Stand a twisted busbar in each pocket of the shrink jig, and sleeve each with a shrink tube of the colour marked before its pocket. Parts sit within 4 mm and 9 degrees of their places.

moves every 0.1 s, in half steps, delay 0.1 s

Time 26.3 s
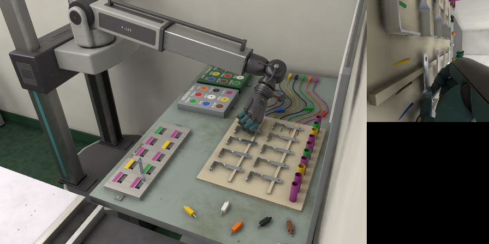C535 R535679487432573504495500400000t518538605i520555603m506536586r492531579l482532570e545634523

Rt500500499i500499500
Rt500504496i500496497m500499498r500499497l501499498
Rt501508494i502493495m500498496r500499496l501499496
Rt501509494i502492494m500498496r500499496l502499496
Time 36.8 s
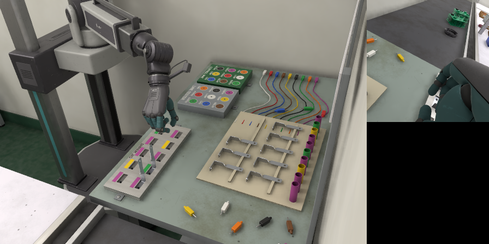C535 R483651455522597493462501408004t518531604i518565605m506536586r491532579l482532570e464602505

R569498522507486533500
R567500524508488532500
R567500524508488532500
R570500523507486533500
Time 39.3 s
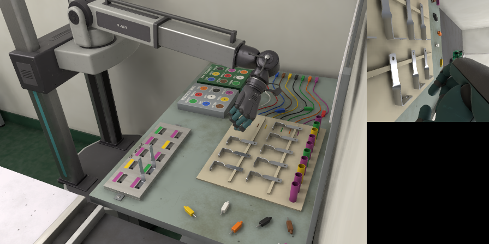C535 R527670473434575504494500400004t518531604i518565605m506536586r491532579l482532570e537625511

R501554498500498507500
R500532500
R500516500
hold
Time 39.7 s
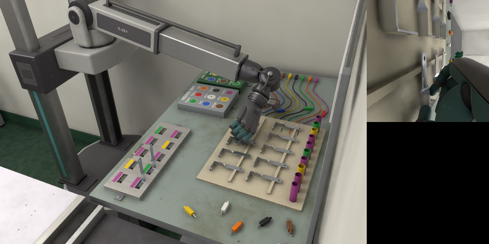C535 R527679473432573503495500400004t518531604i518565605m506536586r491532579l482532570e539634511

hold
R498500499
hold
hold
R501500498t500502500i500499500
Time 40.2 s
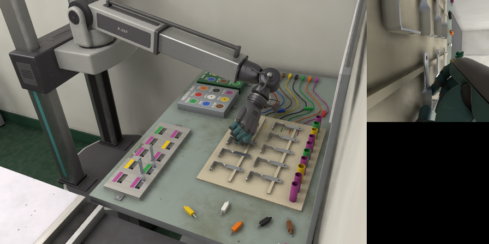C535 R527679473432573504495500400004t518531604i518565605m506536586r491532579l482532570e539634511

Rt500505500i501496500
hold
Ri501495499
Ri500495499
Rt500501500i500495499
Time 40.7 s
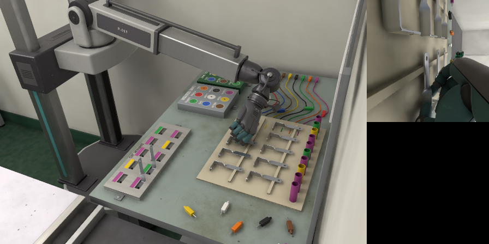C535 R527679473432573504495500400000t518536604i519559604m506536587r491532579l482532570e539634511

Rt500502500i501496499
Rt500503500i501495499
Rt500504500
Rt500501499i500498499
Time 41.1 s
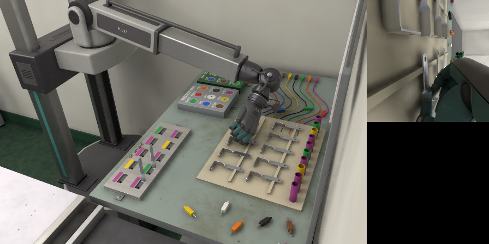C535 R527679473432573504495500400000t518538605i520554603m506536587r491532579l482532570e539634511

Rt501505496i501496497m500499497r500499496l501500498
Rt501509493i501492494m500498496l502499496
Ri501492494m500498496r500499496
Rt501510494i501491494m500498496r500499496l502499496
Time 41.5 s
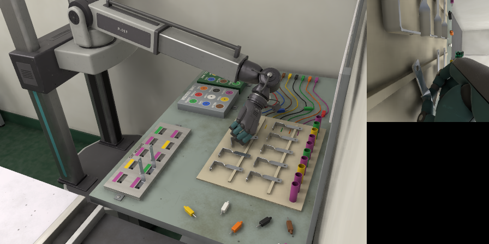C535 R527679473432573504495500400000t518540602i522552601m506535583r491531575l483531567e539634511

Rm500498496r500499496l501499496
Rt502510495m500499496r500499496l501499496
Rm500499496r500499496l501499496
Rm500499496r500499496l501500497
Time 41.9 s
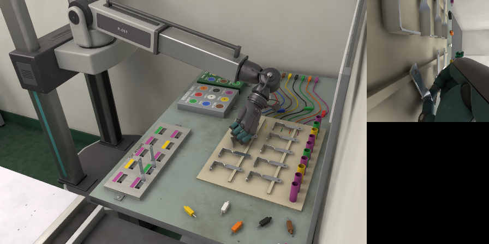C535 R527679473432573503495500400000t517540603i520552602m507533577r492529570l484530560e539634511

Rm500499496r500499496
Rm500499496r500499496l500501498
R498500499m500499496r500500496
hold
Rm500500497r500500496l500500499
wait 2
R500492500
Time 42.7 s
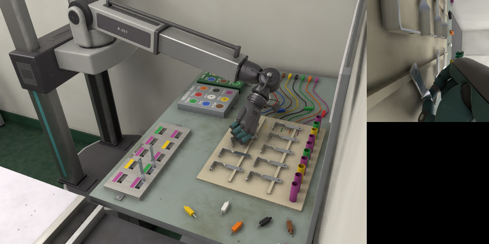C535 R527679473432573503495500400000t517540603i520552602m507532571r492529565l483530557e538634511

R497480500500502497500
R492460504497504490500
R484444505495504484500
R477434507493506477500
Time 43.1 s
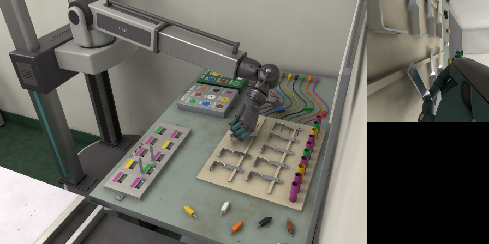C535 R526673473436577504493499400000t517540603i520552602m507532570r492528564l483530557e535625512

R471434505490508470500
R470442500490510467500
R469454494491510466500
R469466488491510466500
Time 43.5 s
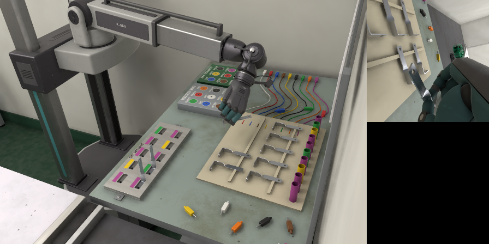C535 R520659474459591501485494401000t517540603i520552602m507532570r492528564l483530557e520611514

R468472486490510467500
R468474483490508467500
R468474483490508467500
R468476486490510467500
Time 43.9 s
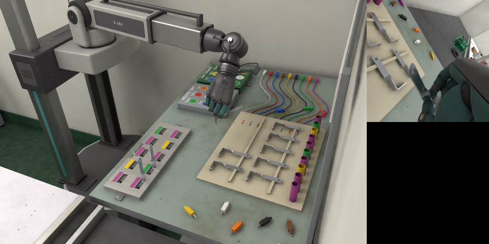C535 R514653470483598496476492403000t517540603i520552602m507532570r492528564l483530557e505604514

R468480486490510467500
R468484486490508467500
R468490486488508466500
R470496487488510466500
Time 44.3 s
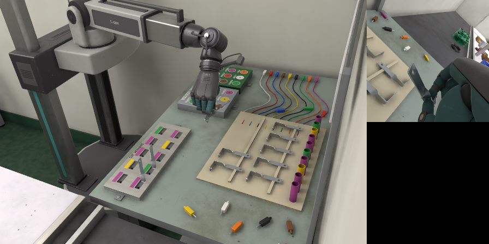C535 R508649467505599490469492405000t517540603i520552602m507532570r492528564l483530557e490602516

R470500487490510467500
R470502487490510467500t503511493m500501499
R470502487490508467500
R470502487490508467500
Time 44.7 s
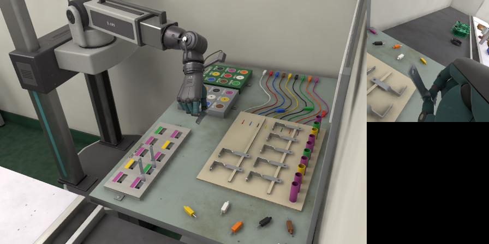C535 R502649464529594481460494409000t518540603i520552602m507532570r492528564l483530557e476604518

R471502488492508468500
R476502489492508474500
R482502491493506480500
R489504494495504486500
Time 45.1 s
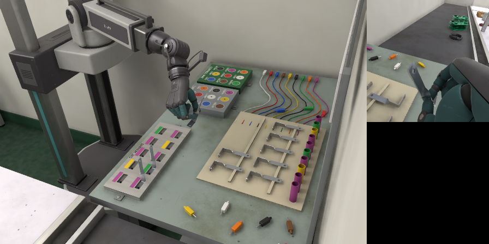C535 R497649461549583473453499412000t518540603i520552602m507533570r492528564l483530557e466608519

R495502496496502492500
R497500498498502496500
hold
hold
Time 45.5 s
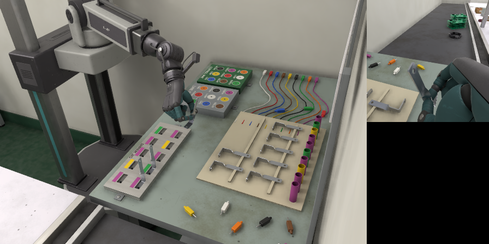C535 R496649461552580471452499412000t518540603i520552602m507533570r492528564l483530557e464609520

hold
B496498500
B486491500
B473483500
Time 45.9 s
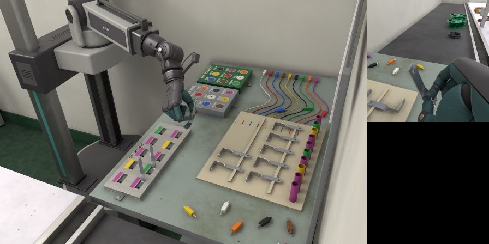C535 R492650461551581471452499412000t518540603i520552602m507533570r492528564l483530557e461609519

B463477500
B459476500
B463478500
B473484500
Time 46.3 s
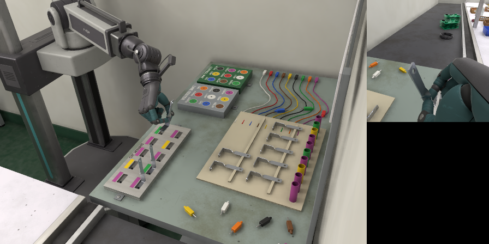C535 R473649459552580471452499412000t518540603i520552602m507533570r492528564l483530557e442609518

B486492500
hold
hold
hold
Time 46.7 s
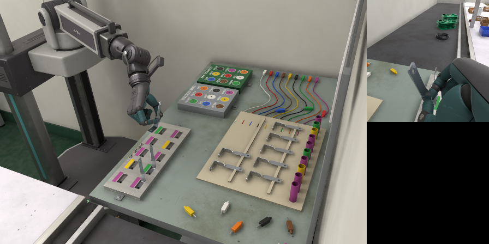C535 R470649459552581471452499412000t518540603i520552602m507533570r492528564l483530557e439609517

hold
hold
hold
hold
R504524498
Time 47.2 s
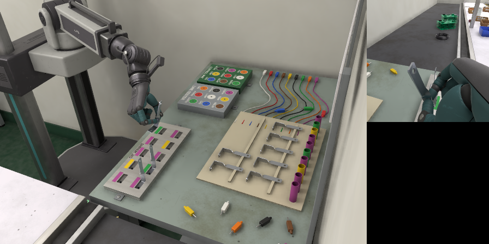C535 R470649459552581471452499412000t518540603i520552602m507533570r492528564l483530557e438609518

R505550496498498499500
R508572493
R508578493498498499500
R508572496498498499500
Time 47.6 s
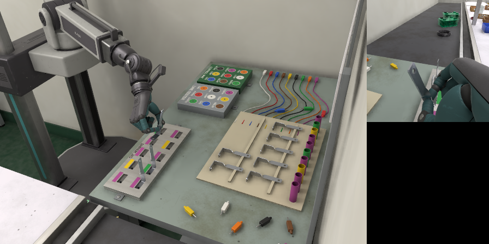C535 R471661458553580471453499412000t518540603i520552602m507533570r492528564l483530557e439621517

R507558498497498500500
R504538498
R502520497
R501510498
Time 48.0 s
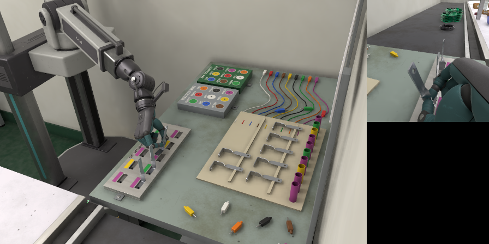C535 R472672458553579470454497411000t518540603i520552602m507533570r492528564l483530557e440629516

hold
hold
hold
R500506500
R500512500
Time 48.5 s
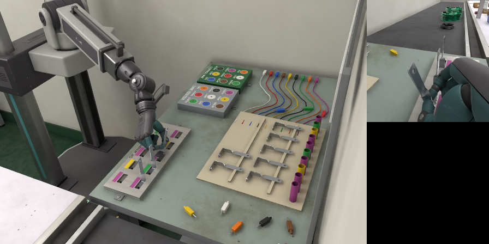C535 R472673458553579470454497411000t518540603i520552602m507533570r492528564l483530557e440629516

R500514500
R501512498
R504506498
R505502496
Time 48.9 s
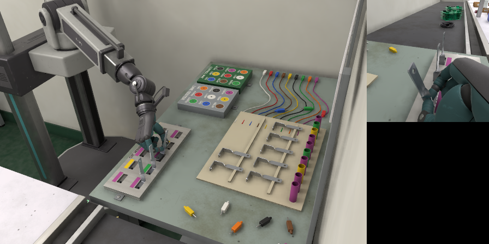C535 R472675457553579470454497411000t518540603i520552602m507533570r492528564l483530557e440631516

R507502498
hold
R503502500498500499500
R502504501i502492495
